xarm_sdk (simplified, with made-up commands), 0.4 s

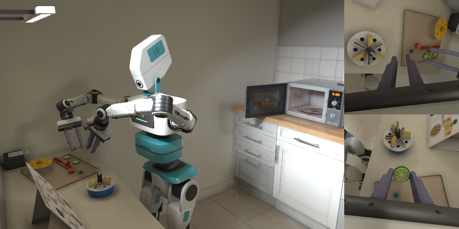R 418 -249 189, 5 58 -81, 99 -15 -5, 44. L 424 -64 234, 9 -55 -83, 27 -79 55, 23. Base. Camera 1006 1203 778, -64 -72 -27, -74 67 -3
right.set_servo_cartesian([418.4, -249.2, 189.5, -176.3, -35.6, 79.2])
right.set_gripper_position(290)
left.set_servo_cartesian([424.3, -64.3, 234.1, 146.5, 4.6, 15.9])
left.set_gripper_position(152)
base.move(0.0, 0.0, 0.0)

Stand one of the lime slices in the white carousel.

right.set_servo_cartesian([432.0, -162.8, 215.9, -180.2, -44.4, 89.7])
right.set_gripper_position(275)
left.set_servo_cartesian([433.5, -64.3, 252.0, 135.3, 0.0, 0.9])
base.move(-0.2, 0.1, 0.0)
